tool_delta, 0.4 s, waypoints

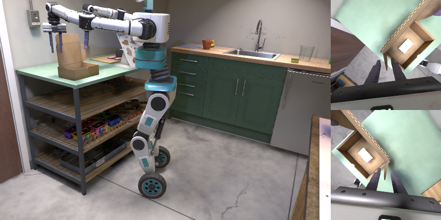R -556 275 1857, -12 99 -1, -20 -1 98, 38. L -677 276 1636, -5 99 11, 93 1 36, 38. Base. Camera 1307, 2 37 93, 100 -5 0

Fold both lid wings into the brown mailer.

R500499500500500500462 L500500500500500500462 B500500500
